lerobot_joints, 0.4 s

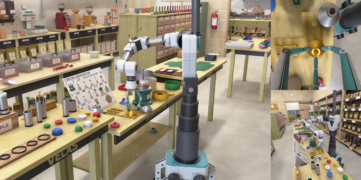R joints 85 19 -106 102 -101 74 141, 398 42 53, 0 0 -100, -57 82 0, 46, tips 0 -29 199, 25 15 200, -25 14 199. Torso joints 341. Base. Camera 128 1944 773, 12 -95 -29, -99 -13 0
{"j1.pos": 85.0, "j2.pos": 18.9, "j3.pos": -106.1, "j4.pos": 101.8, "j5.pos": -101.4, "j6.pos": 73.6, "j7.pos": 141.0, "grip.pos": 26, "thumb_x.pos": 0.0, "thumb_y.pos": -29.3, "thumb_z.pos": 199.4, "index_x.pos": 25.4, "index_y.pos": 14.6, "index_z.pos": 199.5, "middle_x.pos": -25.4, "middle_y.pos": 14.4, "middle_z.pos": 199.4, "t1.pos": 341.3, "forward.pos": 0.0, "left.pos": 0.0, "turn_left.pos": 0.0}

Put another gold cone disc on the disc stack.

{"j1.pos": 85.0, "j2.pos": 18.9, "j3.pos": -106.1, "j4.pos": 101.9, "j5.pos": -101.5, "j6.pos": 73.6, "j7.pos": 141.0, "grip.pos": 16, "thumb_x.pos": 0.0, "thumb_y.pos": -21.3, "thumb_z.pos": 199.4, "index_x.pos": 18.4, "index_y.pos": 10.6, "index_z.pos": 199.5, "middle_x.pos": -18.4, "middle_y.pos": 10.4, "middle_z.pos": 199.4, "t1.pos": 341.3, "forward.pos": 0.0, "left.pos": 0.1, "turn_left.pos": 0.0}
